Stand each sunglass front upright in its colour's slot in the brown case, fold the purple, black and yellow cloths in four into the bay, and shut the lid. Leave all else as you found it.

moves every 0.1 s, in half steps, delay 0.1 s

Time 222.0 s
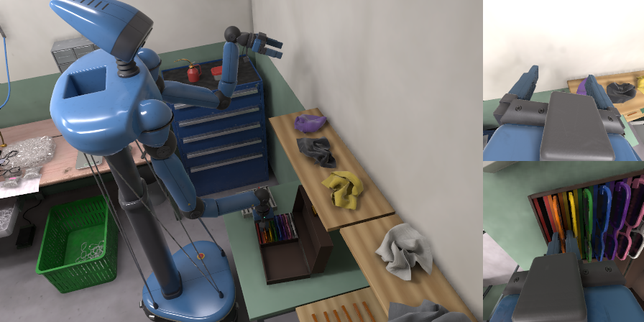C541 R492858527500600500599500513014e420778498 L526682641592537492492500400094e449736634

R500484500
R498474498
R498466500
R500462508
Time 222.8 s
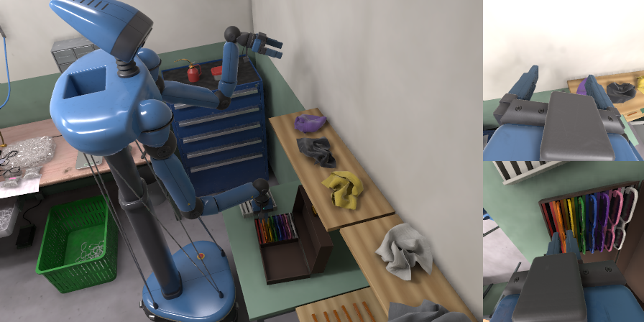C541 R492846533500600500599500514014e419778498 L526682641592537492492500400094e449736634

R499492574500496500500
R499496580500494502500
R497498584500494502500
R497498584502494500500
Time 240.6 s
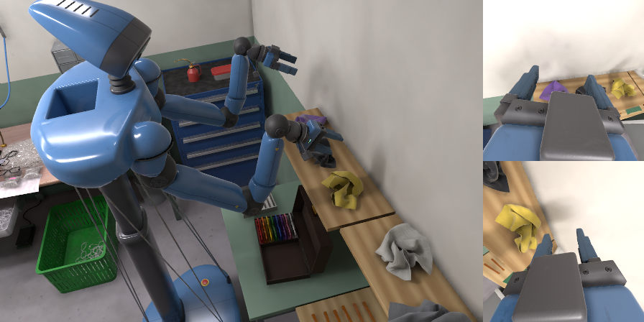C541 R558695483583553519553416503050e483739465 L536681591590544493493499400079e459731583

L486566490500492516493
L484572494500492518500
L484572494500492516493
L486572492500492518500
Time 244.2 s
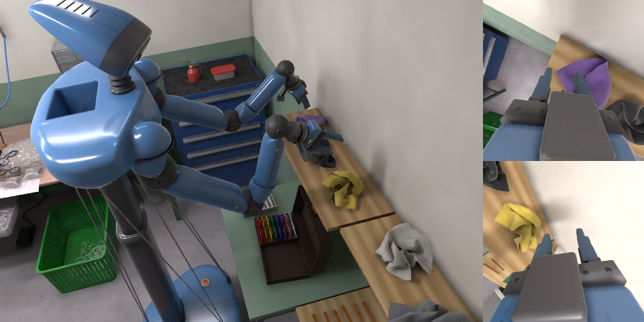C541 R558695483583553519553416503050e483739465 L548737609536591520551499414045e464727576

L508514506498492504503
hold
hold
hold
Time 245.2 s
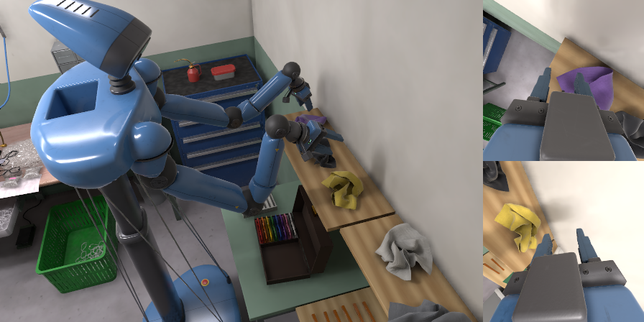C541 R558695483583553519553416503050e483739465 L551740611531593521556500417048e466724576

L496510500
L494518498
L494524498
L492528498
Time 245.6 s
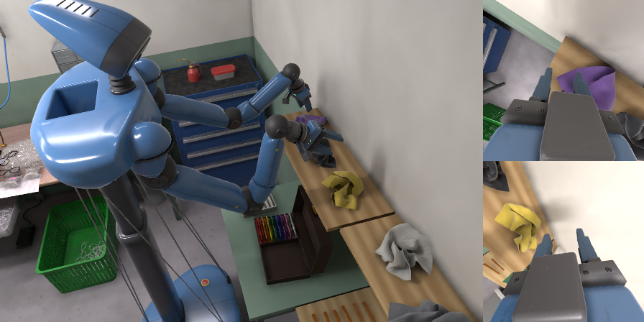C541 R558695483583553519553416503050e483739465 L550743611531593521556500417044e465726576

L492528498
L494520498
L496512498
L498504500
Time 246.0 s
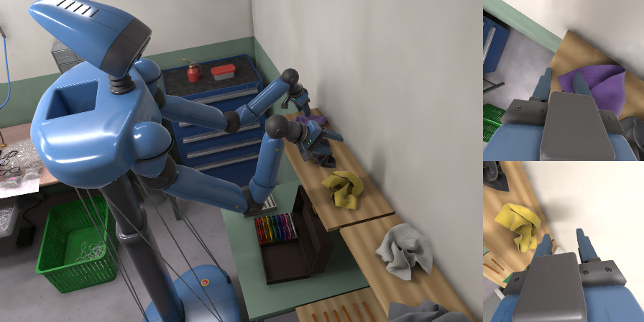C541 R558695483583553519553416503050e483739465 L549748610531593521556500417044e463730575

hold
hold
hold
L498502500
L498506500
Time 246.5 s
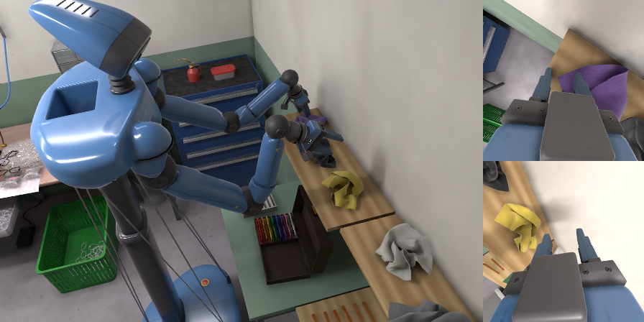C541 R558695483583553519553416503050e483739465 L549749610531593521556500417044e462730575

L500508500
L500510500
hold
hold
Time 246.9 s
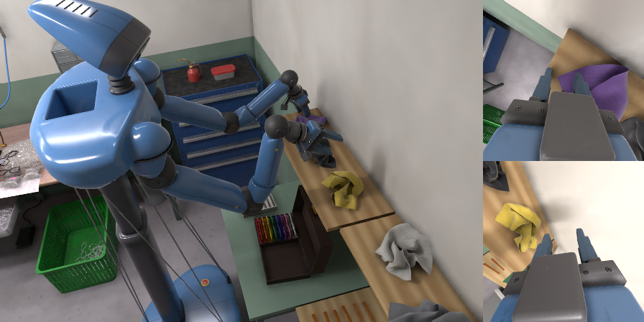C541 R558695483583553519553415503050e483739465 L549749610532593521556499417044e462730575

L500512500
hold
hold
L500510500500500502494
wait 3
L498510502500500502493
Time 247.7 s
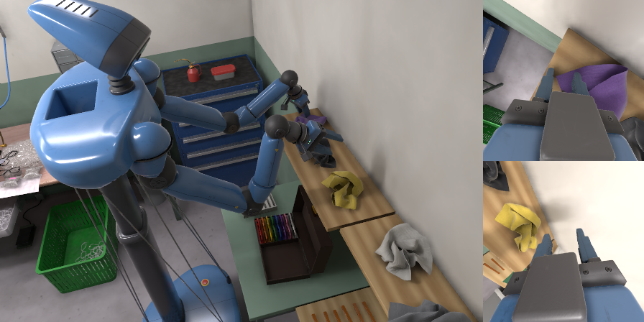C541 R558695483583553519553415503050e483739465 L549749610532593521556499417038e462730575

hold
L498510502500500502493
hold
hold
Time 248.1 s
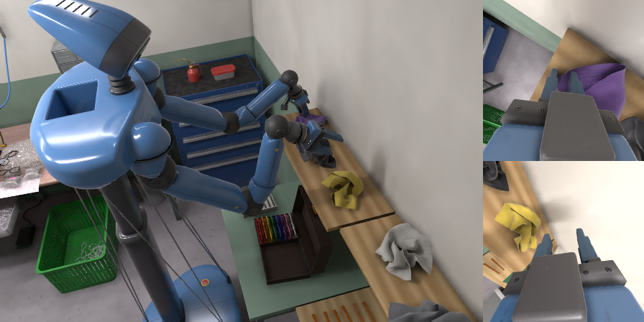C541 R558695483583553519553415503050e483739465 L549749610532593520556499417024e462730575

hold
L498510502500500502494
hold
L498512504500500502493
hold
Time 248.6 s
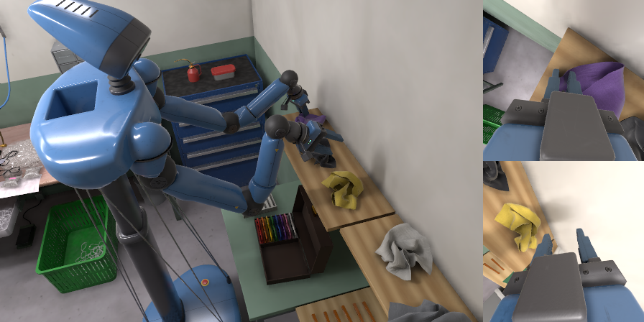C541 R558695483583553519553415503050e483739465 L549749610532593520556499417012e462730575

L498510502
hold
L500510504500500502496
hold
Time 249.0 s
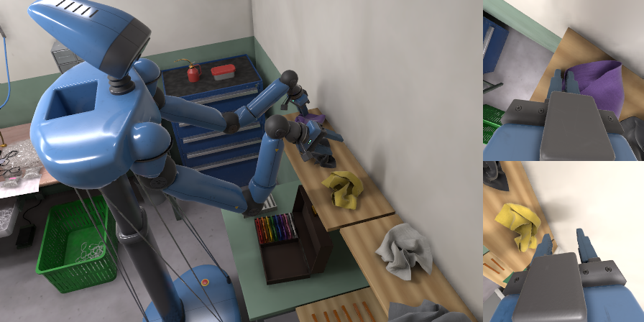C541 R558695483583553519553415503050e483739465 L549749610532593520556499417006e462730575

L498510502502500502495
hold
hold
hold
hold
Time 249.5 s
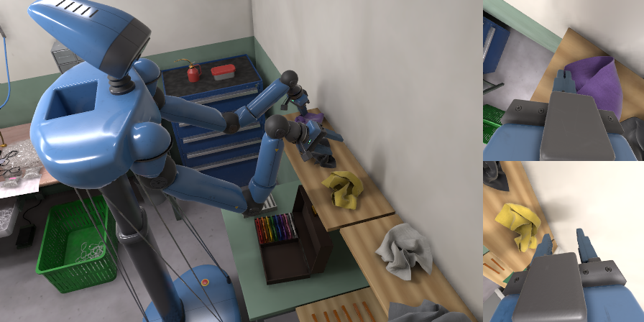C541 R558695483583553519553415503050e483739465 L548749610532592521556500417002e462730575

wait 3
R498502502504498500500 L504488502500504496500
R494506504510496498500 L508464502502508492500
R492508504512496498500 L508444502504508488500
R490508500514496498500 L506436500506508486500
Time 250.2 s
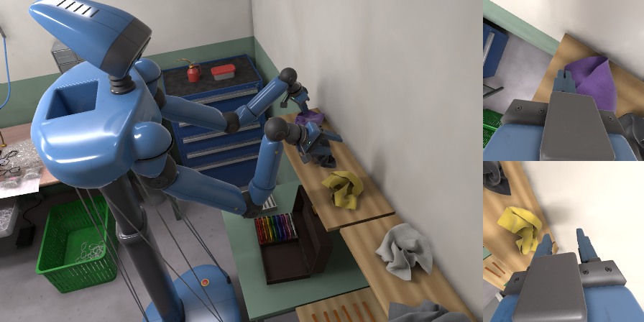C541 R557697484583551524553415500050e481742463 L550742611537590521552498415002e463730576

R486506500514494498500 L506432498506510484500
R484508502514494498504 L504432498506510484500
R484508502516494498500 L504430498506510484500
R482510504516494500500 L504426498506512482500
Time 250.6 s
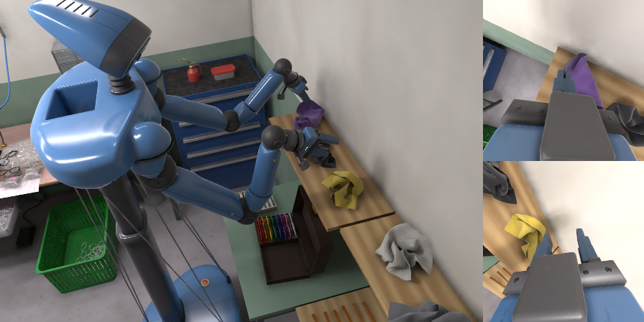C541 R554698484582546533551414492054e478746459 L551727610550584522545496411002e463728577

R480510504516494502500 L504422498506512480500
R478510504518492500500 L502420496506512478500
R476512504518492500500 L498418494506514478500
R474512504518492502500 L496416492508514476500
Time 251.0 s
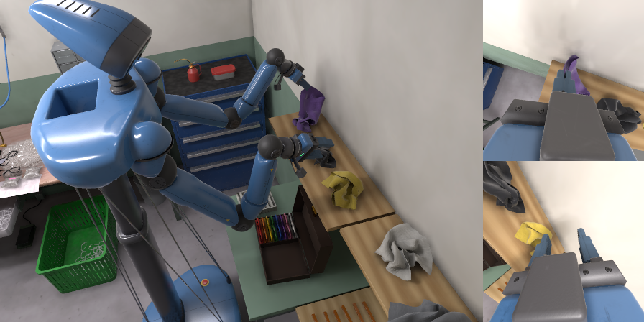C541 R550701485581542542552416485054e474749456 L552711610563575520537494407002e464726578

R472514504518492504503 L494416492508514474500
R470514505518492504500 L492416492506514474500
R468516505518492506500 L490416490506514474500
R468518507518490506500 L490416488506514472500
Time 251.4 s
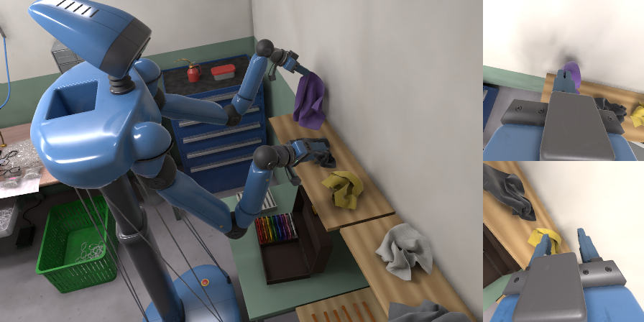C541 R544704486577538552555420476055e468754453 L550693608578560516526493404002e464724581

R466520505518490508496 L486418486506514472500
R464522505518490508500 L482420482506514472500
R462524505518492508500 L476424476506516472500
R460526505518492510507 L470432473506518472500
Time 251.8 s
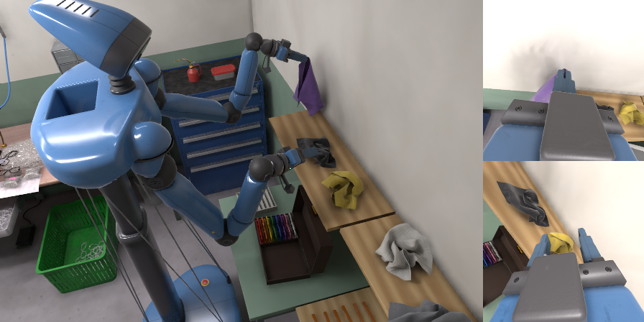C541 R536709487571534562562427470057e459759449 L547675604590542510514493401002e464723584

R460528505516490512500 L465442465506520472500
R460532505516490514500 L459452459504520474500
R458538505516490514500 L451468451504522476500
R458542505514490516500 L445482441504526476500
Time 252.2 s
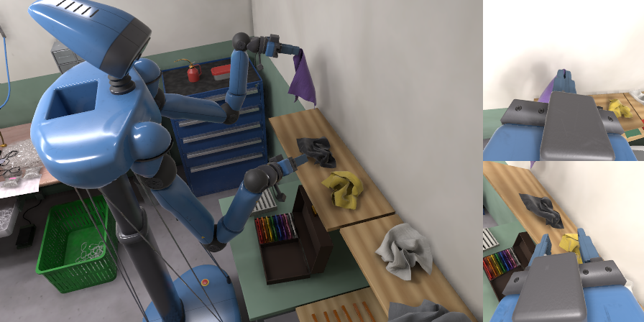C541 R526717488562531572571439465054e445765446 L537662594598520495496496400002e460727587

R458546505512492518504 L439502433502526480500
R462546503510492516500 L439518433502524484500
R476530502506494510497 L461516457500516492500
L488506486500508498500
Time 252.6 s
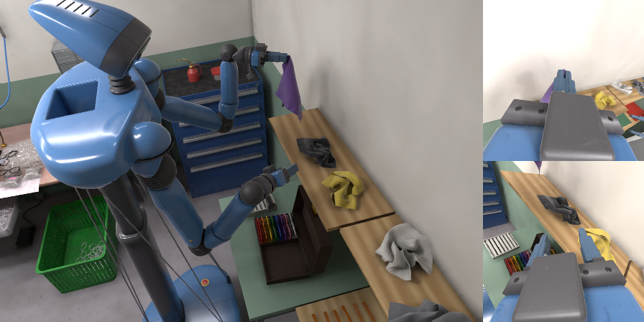C541 R518725489554532578579450465058e435768446 L525664581598508480480499402002e452737585

hold
hold
hold
hold
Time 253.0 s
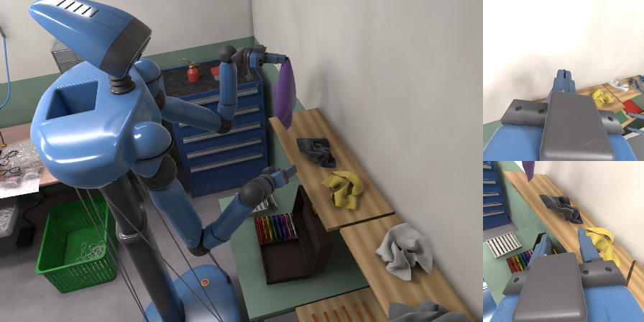C541 R519726489554532578580451465055e435768446 L525664582597508478478499402002e452737585

L498498498
hold
hold
R484526500504496508500 L473520470500510498500
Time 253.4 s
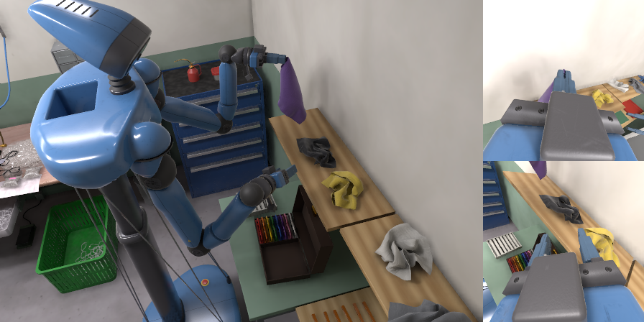C541 R518725489554532578579451465055e435768446 L525664581597508478478499402002e452737585

R468552503506494516504 L449542443498518496500
R464558503506492516500 L439552437498520496500
R464558501506492516500 L437556437500522498500
R466560501504494516500 L445564443502520500500
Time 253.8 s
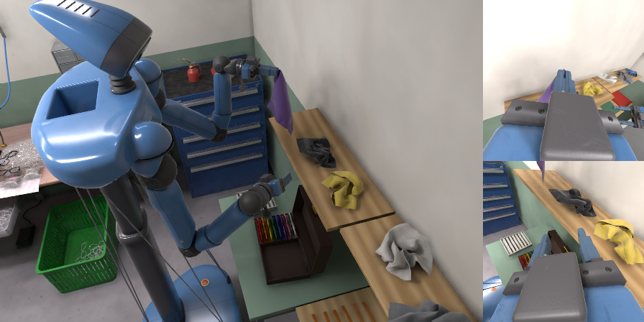C541 R511738490546534582587462467056e423769446 L513675568593506465465499406002e441749580

R472562500504494516504 L453572451502516504500
R476562498504492516500 L461580457504514508500
R478562498502494514500 L469586463506512510500
R480562498502494514500 L475590468506508512500
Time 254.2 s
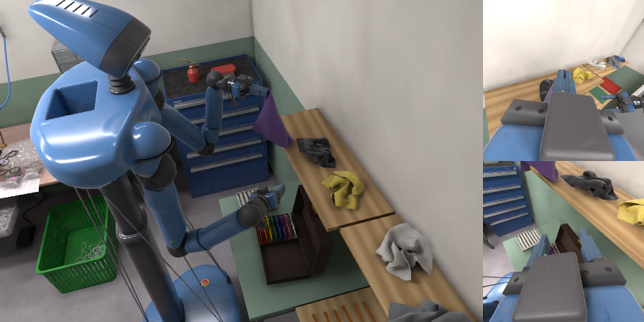C541 R505752490538536585592473471060e414769447 L504692559589511456455500410002e426760571

R480562498502494512500 L478592474506506514500
R478560496502494512503 L480590476508508516500
R480558496502494512500 L482588476510508518500
R482556498502494510496 L484588476512508518500
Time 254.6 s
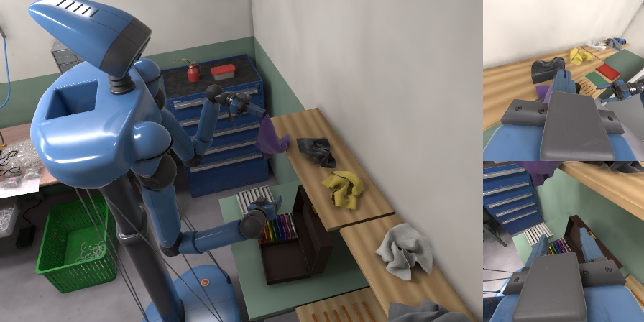C541 R501764489531537587595482474063e409769448 L500710554585522453451500413002e415765564

R482556498500496508500 L484588476512508518500
R482556496500496508500 L482584474512510518500
R482552496502496508506 L478580472514512518500
R482550496502496508500 L476576474514512520500
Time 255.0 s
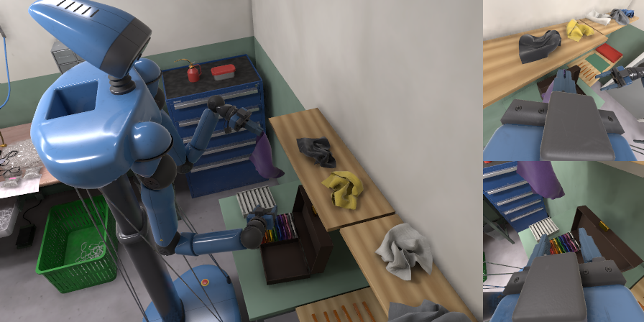C541 R497778488525538589597489478059e404768449 L496731547577539450445501417002e402768556

R480550498500494508500 L474574474514512520500
R482548498500494506500 L474570476514512518500
R482546498500496506500 L472568476512514516500
R482544498500496506500 L472564478512514516500
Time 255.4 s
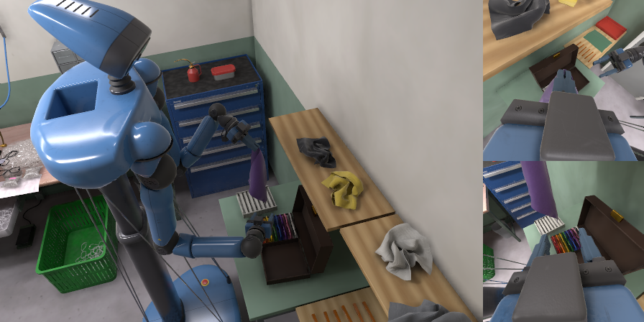C541 R493789488519538590598495481059e403768450 L490747542565555448437501423002e395769553

R482542498502496504504 L472558480512514516500
R482538498502496504500 L470552483510514516500
R482536500500496504500 L470548483510512514500
R482536500500496504500 L472544484510512512500
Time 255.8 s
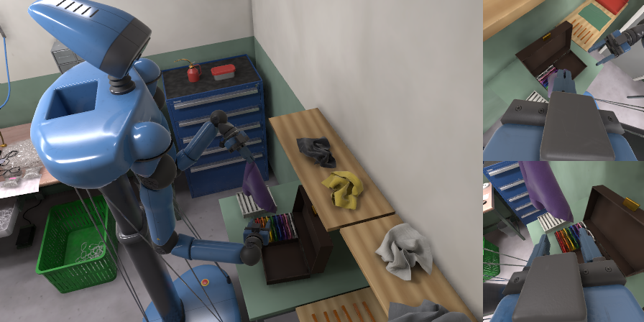C541 R489796488516538591599498484063e402768450 L484758538554565447430500429002e392769551

R484532498502496504497 L476538488508512510500
R492518500 L484522494504508508500
R498504500 L496506498
hold
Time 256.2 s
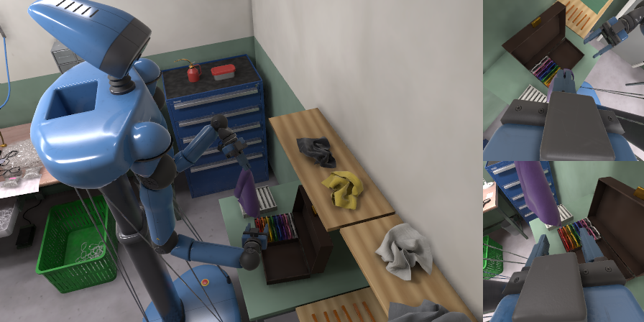C541 R487802488513537592599500486063e402768450 L480765536546571447425499434002e389769551

L500500500
hold
hold
hold
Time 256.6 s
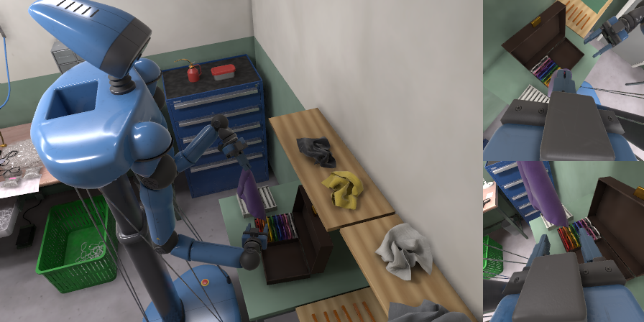C541 R487802488513537592599500486060e402768450 L480765536546571447425499434002e389769551

hold
hold
hold
hold
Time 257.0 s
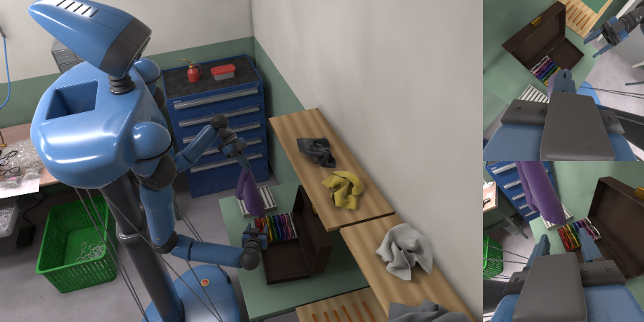C541 R487802488513537592599500486060e402768450 L480765536546571447425499433002e389769551

hold
hold
hold
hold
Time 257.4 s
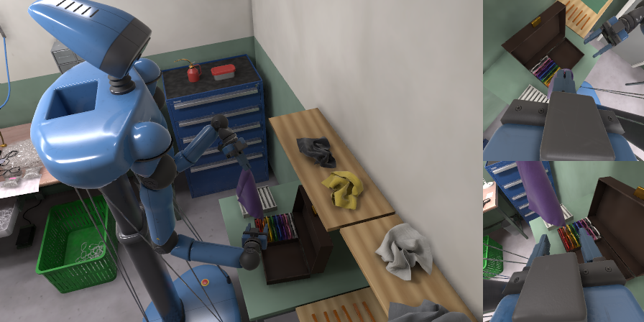C541 R487802488513537592599500486060e402768450 L480765536546571447425499433002e389769551

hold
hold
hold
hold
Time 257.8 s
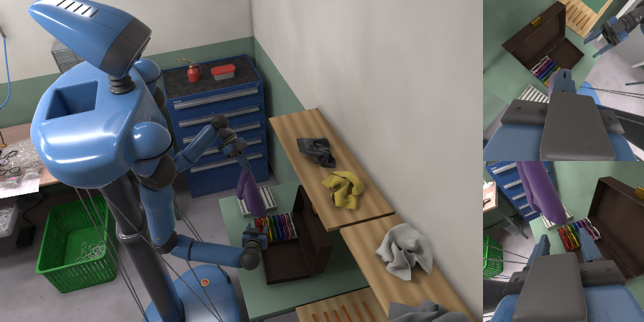C541 R487802488513537592599500486060e402768450 L480765536546571447425499433002e389769551

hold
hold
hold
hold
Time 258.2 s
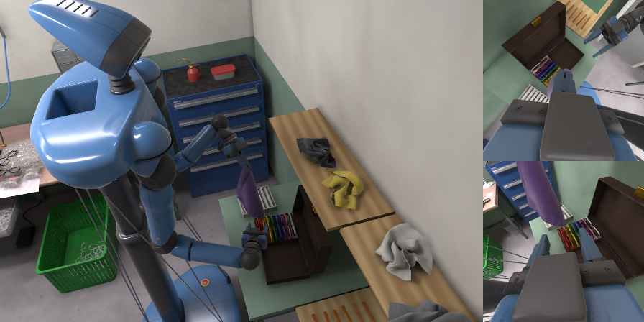C541 R487802488513537592599500486060e402768450 L480765536546571447425499433002e389769551

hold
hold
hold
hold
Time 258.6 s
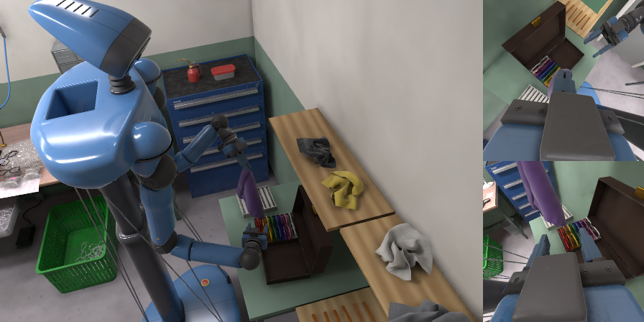C541 R487802488513537592599500486060e402768450 L480765536546571447425499433002e389769551

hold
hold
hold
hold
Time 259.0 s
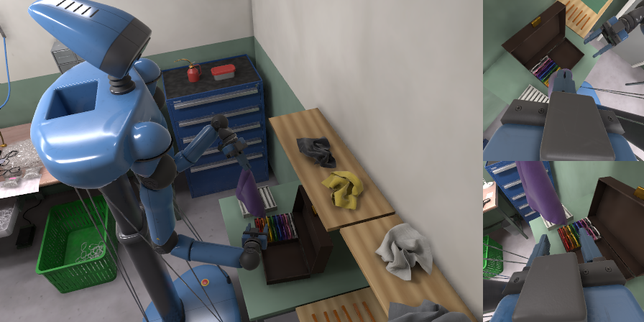C541 R487802488513537592599500486060e402768450 L480765536546571447425499433002e389769551

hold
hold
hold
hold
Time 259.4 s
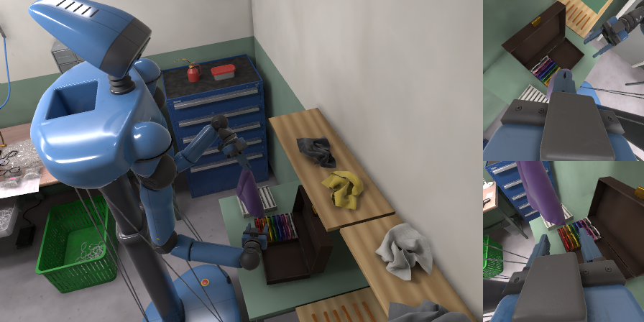C541 R487802488513537592599500486060e402768450 L480765536546571447425499433002e389769551

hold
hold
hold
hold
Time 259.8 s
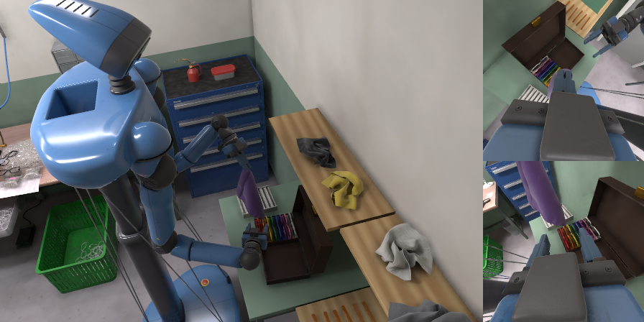C541 R487802488513537592599500486060e402768450 L480765536546571447425499433002e389769551

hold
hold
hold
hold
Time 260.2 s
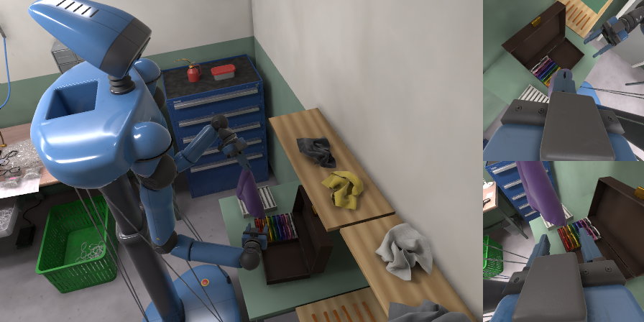C541 R487802488513537592599500486060e402768450 L480765536546571447425499433002e389769551

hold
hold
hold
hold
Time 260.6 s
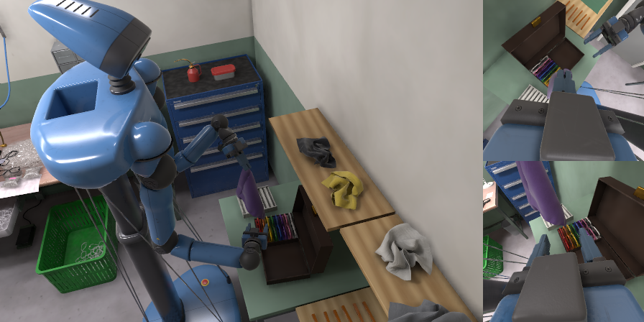C541 R487802488513537592599500486060e402768450 L480765536546571447425499433002e389769551

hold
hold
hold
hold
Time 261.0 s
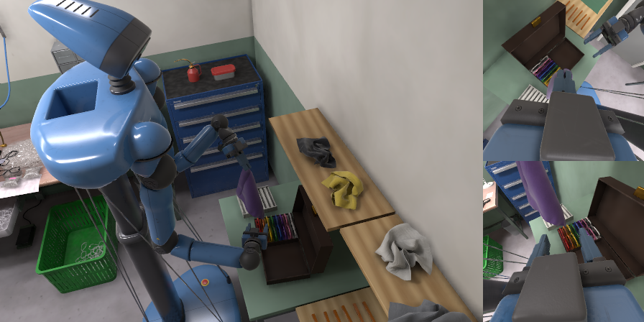C541 R487802488513537592599500486060e402768450 L480765536546571447425499433002e389769551

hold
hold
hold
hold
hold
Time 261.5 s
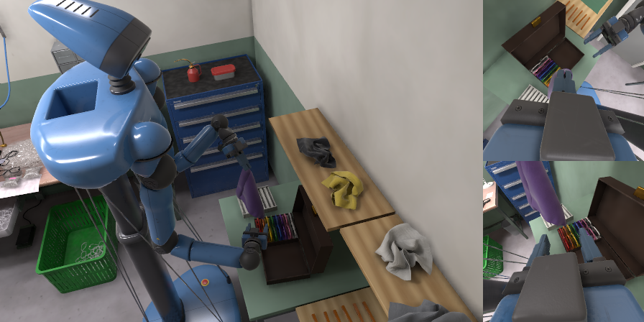C541 R487802488513537592599500486060e402768450 L480765536546571447425499433002e389769551

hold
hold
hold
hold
R500502502498502502500 L504498498500494500500
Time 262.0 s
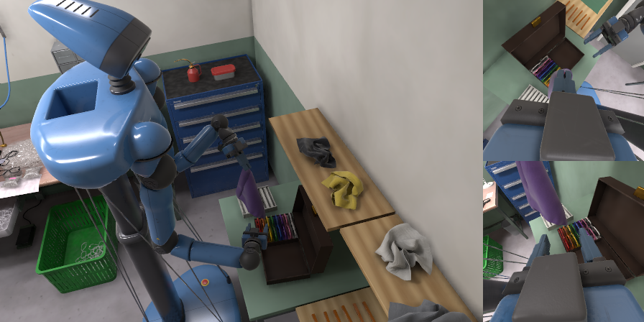C541 R487802488513537592599500486060e402768450 L480765536546571447425499433002e389769551

R500502504 L508498498500488500500
R500502506498504502500 L508498496500486498500
R502502506498504502503 L508500496500484498500
R502502506496504502500 L510500496500482500500
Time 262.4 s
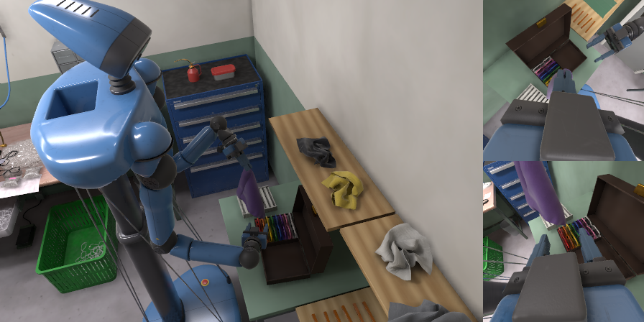C541 R487803489514539591599501484060e401768450 L482765535552570452433499426002e386769550

R502502504496504500500 L510498498500482500500
R502502504498506500500 L512498496500480500500
R502504506498506502503 L512498496500478500500
R500504508496504502496 L512498496500478500500
